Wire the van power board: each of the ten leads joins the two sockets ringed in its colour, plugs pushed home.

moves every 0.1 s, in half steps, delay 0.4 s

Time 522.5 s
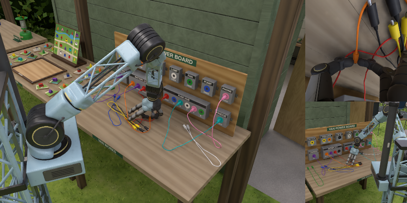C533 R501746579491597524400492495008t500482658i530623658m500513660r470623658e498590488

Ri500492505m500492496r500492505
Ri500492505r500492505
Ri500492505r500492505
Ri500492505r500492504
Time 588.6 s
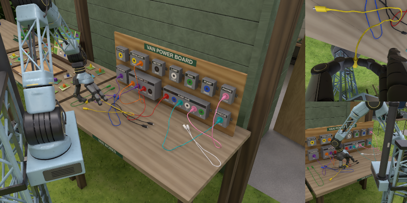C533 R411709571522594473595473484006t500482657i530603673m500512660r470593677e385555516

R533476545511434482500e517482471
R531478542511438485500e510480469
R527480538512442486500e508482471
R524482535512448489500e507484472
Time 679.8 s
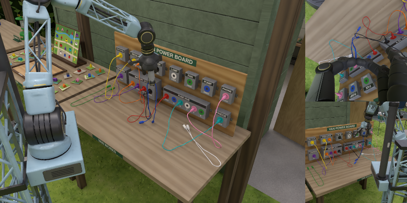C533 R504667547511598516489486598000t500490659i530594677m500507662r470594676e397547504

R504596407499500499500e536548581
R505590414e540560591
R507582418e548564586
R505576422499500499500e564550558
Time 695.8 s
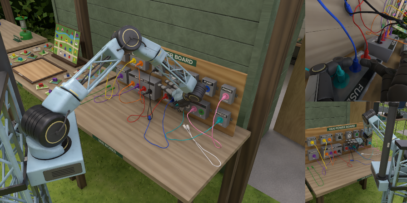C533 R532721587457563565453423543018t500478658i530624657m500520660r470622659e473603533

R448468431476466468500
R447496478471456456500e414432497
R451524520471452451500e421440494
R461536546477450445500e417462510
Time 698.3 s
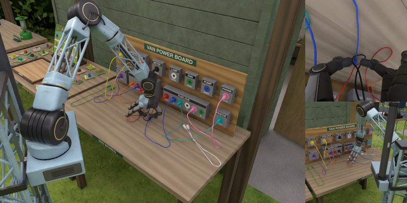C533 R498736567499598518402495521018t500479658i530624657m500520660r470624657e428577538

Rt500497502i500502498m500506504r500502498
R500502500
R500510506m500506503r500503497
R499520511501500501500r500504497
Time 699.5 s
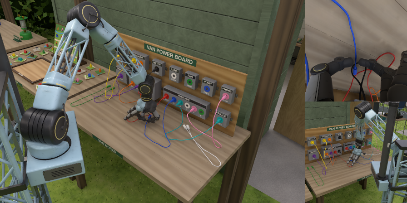C533 R496743566499599514404495527012t500481658i530625657m500517660r470625657e428582542

hold
Rt500502500m500499500
Rt500505500m500495500
hold
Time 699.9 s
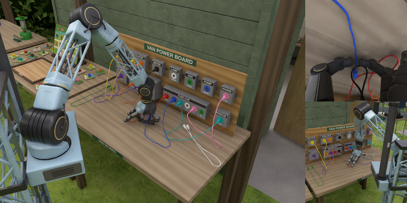C533 R496746566500599515404496528012t500481658i530625657m500517660r470625657e429584543

Rt500504500m500495500
Rt500504500m500495500
Rt500504500m500495500
Rt500504500m500495500
Rt500504500m500495500
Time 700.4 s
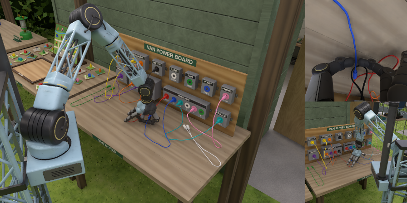C533 R496746566500599515404496528006t500484658i530625657m500513660r470625657e429584543

Rt500505499m500494499
Rt500501499m500498499
Rt500504497i500498502m500493496r500498502
Rt500507495i500493506m500489493r500493506
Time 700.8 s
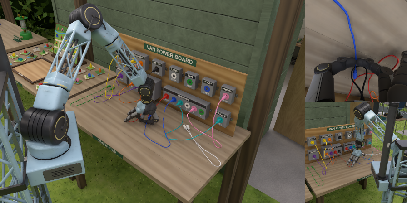C533 R496746566500599515404496528000t500488659i530625657m500509661r470625657e429583543

Rt500509495m500486492
Rt500508495i500492506r500492506
Ri500492506r500492506
Ri500492506r500492506
Ri500492505r500492505
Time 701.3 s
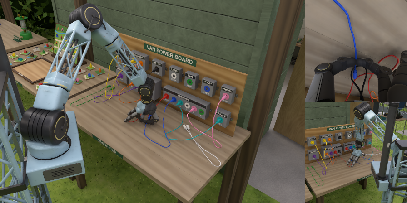C533 R496746566500599515404496528000t500488658i530623658m500507661r470623659e429583543

Ri500492505r500492505
R500498500t500510494i500492505m500485491r500492505
R499486499t500515490i500492505m500477484r500492505
R497470497t500521484i500492505m500468474r500493504
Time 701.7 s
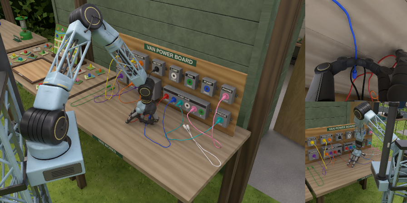C533 R496746566500599515404495528000t500488659i530614666m500508661r470613666e429584543

R496448493t500522484i500492505m500467473
R495432491t500520485i500492504m500469475r500496502
R492422491t500517488i500491504m500473480r500494503
R492420491t500514490m500477484
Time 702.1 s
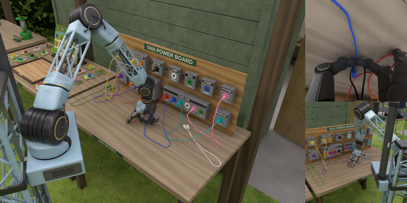C533 R496745566499599515404495528000t500488659i530607670m500508661r470604672e429583543

R493422493t500517488i500495502m500474481
R493424493t500519487i500498501m500471478r500499500
R495432494t500521485m500468475
R495442494t500523483i500501500m500466471
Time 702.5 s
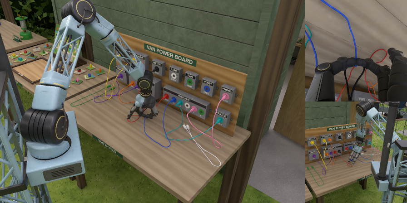C533 R495731564500599515404496527000t500489659i530597675m500508661r470598675e422574537

R496458496t500523482m500465470
R497470497
R499484499t500522483m500466472r500499500
Rt500519486i500496501m500470477r500496502
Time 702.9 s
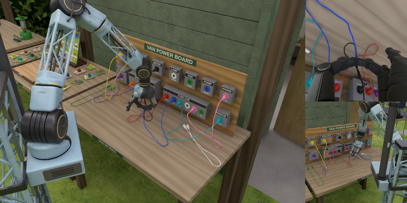C533 R493715563500599515404496528000t500489659i530593677m500508661r470594677e415565529

Rt500516489i500494502m500475482r500493503
Rt500513491m500479486
Rt500512492i500499501m500481488r500498500
Ri500502499r500503499
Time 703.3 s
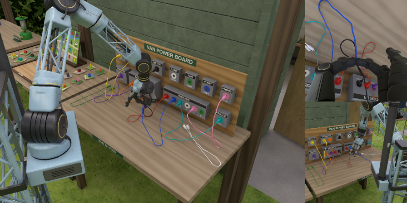C533 R493708562500599515404496528000t500489659i530594677m500508661r470594676e412561525

Ri500503499r500505498
Ri500503498
Ri500503499r500503499
hold
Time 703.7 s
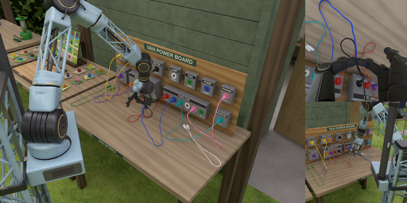C533 R493708562500599515404496528000t500489659i530589678m500508661r470588679e412561525

hold
R491504511500504500500
R479510522500512500500
R470514530500524500500
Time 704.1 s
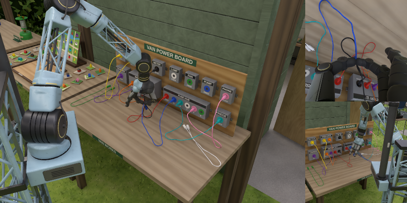C533 R493708562500599515404496528000t500489659i530593677m500508661r470593677e412561525

R469514531500532500500t500513491m500479486
R469514531500538500500t500516489m500476483
R469514531500540500500t500518487i500501499m500473479
R467514532500540500500t500520485m500470476
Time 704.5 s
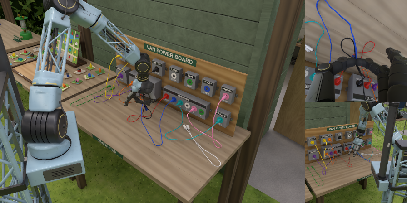C533 R491709564500599514405496531000t500489659i530594677m500508661r470594677e410562527

R469514531500540500500t500522484m500467473
R469512531500538500500t500524481m500465469
R469514531500534500500
R472512528501524501500m500464469
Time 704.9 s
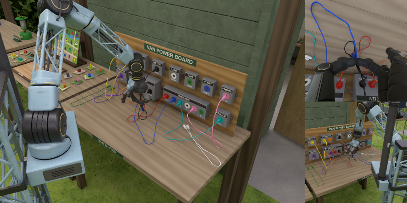C533 R484712571504599514417496555000t500489659i530594677m500508661r470594677e401566532

R478510523501514501500
R490506512
R496502504t500522483i500499501m500466472
R500500500500500500500t500519486i500495502m500470477r500497501
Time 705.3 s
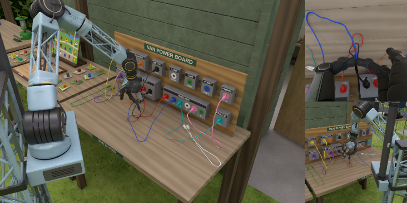C533 R478715578508599512435496576000t500489659i530595676m500508661r470594677e390572537

Rt500516488i500492503m500474481r500495502
Rt500513491m500479486r500495502
Rt500512492i500499501m500480487r500497501
Ri500503499r500501499
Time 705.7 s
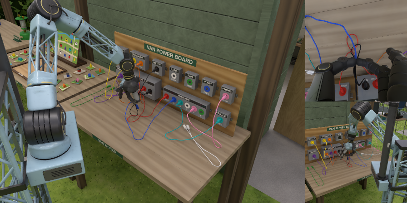C533 R475717581508599512440495580000t500489659i530595676m500508661r470594677e387574539

Ri500505498r500503498
Rr500504498
Ri500503499
hold
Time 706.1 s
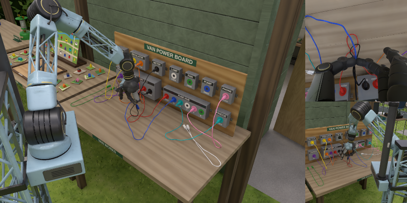C533 R475717581508599512441496580000t500489659i530588679m500508661r470590679e387574539

Rr500501500
Rr500501500
R493500495
R485504489
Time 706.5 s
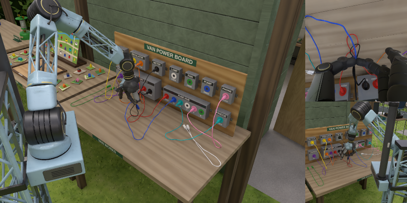C533 R475717581508599512441495580000t500489659i530593677m500508662r470593677e387574539

R478506488
R475508485
R474510483
R474510483
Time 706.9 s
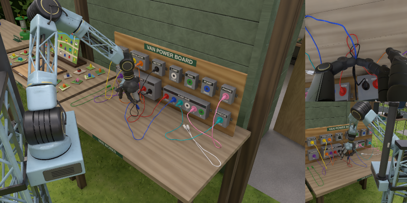C533 R474717581508599512441495580000t500489659i530594677m500508662r470594677e386574538

R475508485
R478506488
R485504489
hold
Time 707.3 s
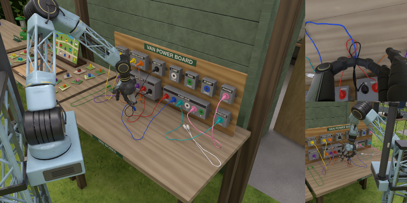C533 R469719578508599512441495580000t500489659i530594677m500508662r470594677e384573536

hold
R500500500
hold
hold
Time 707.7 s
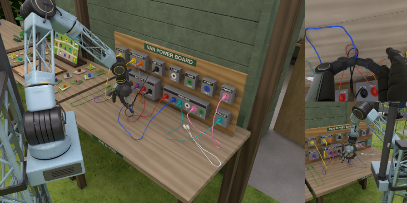C533 R464720575508599512440495580000t500489659i530594677m500508662r470594677e382571535

hold
hold
hold
hold
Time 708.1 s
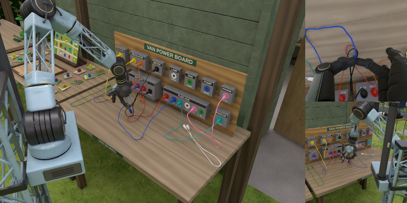C533 R464720575508599512440495580000t500489659i530594677m500508662r470594677e382571535

hold
Re506496497
Re522484488
Re535474482
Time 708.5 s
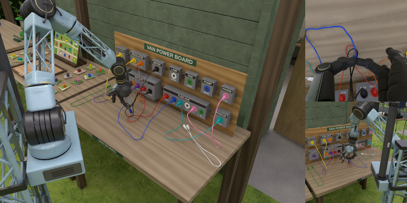C533 R464720575508599512440495580000t500489659i530594677m500508662r470594677e382571535

Re541472479
Re541474479
Re538478479
Re538480479
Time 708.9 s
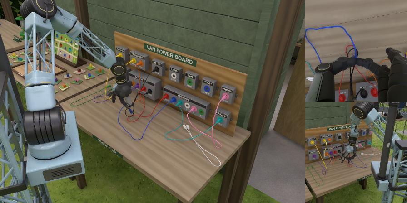C533 R464721575508599512440496580000t500489659i530594677m500508662r470594677e384570534

Re536480480
Re535482482
R499502487
R498502474e518486484
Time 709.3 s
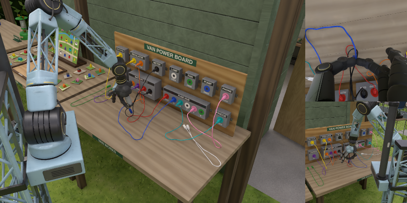C533 R464721575508599512441495580000t500489659i530594677m500508662r470594677e392565530

R494490473e504482478
R491472478e490478471
R489462485e480478469
R489460488e479478468
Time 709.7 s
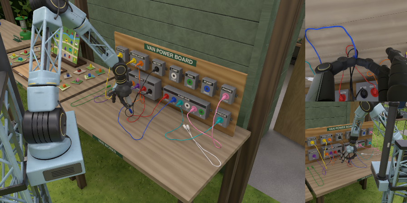C533 R465721574508599512441495580000t500489659i530594677m500508662r470594677e399561526

R492460488e479480468
R492460488e480480467
R491460487e480480467
R491460487e482480465
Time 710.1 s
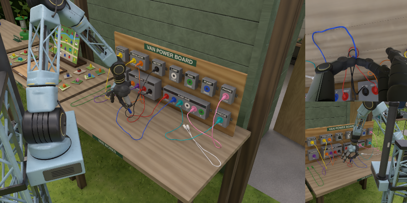C533 R463716570508599512440495580000t500489659i530594677m500508662r470594677e398557520

R491460487e483480464
R491460487e486482464
R492464491e487484468
R493470493e489488473
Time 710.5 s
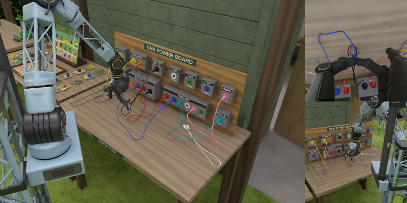C533 R461707567508599512440495580000t500489659i530594677m500508662r470594677e394552513

R496482496e494494484
hold
hold
hold
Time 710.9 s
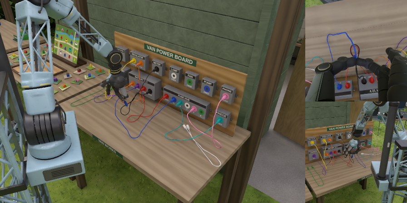C533 R459699565508599512440495580000t500489659i530594677m500508662r470594677e391548505

hold
hold
hold
hold
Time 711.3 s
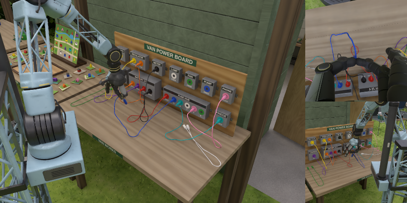C533 R459697564508599512440495580000t500489659i530594677m500508662r470594677e390547502

hold
hold
hold
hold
